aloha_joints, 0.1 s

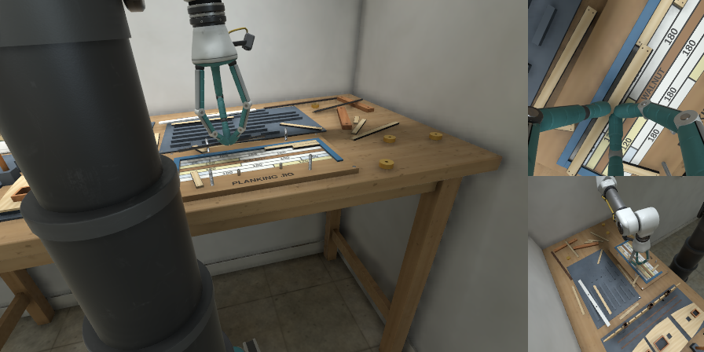R joints 42 53 -80 124 -130 84 77, 273 -161 872, 0 -4 -100, -100 10 0, 2, tips 0 -13 199, 5 1 199, -3 1 199. Torso joints 529. Base. Camera -240 -78 1070, 84 -25 -49, -32 -95 -6
[0.737, 0.926, -1.389, 2.162, -2.268, 1.474, 1.338, 0.01, 0.000, -0.013, 0.199, 0.005, 0.001, 0.199, -0.003, 0.001, 0.199, 0.529, 0.000, 0.000, 0.000]

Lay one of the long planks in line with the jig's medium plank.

[0.733, 0.925, -1.391, 2.157, -2.275, 1.468, 1.337, 0.05, 0.000, 0.001, 0.194, -0.012, -0.007, 0.191, 0.015, -0.008, 0.191, 0.529, 0.000, 0.000, 0.000]
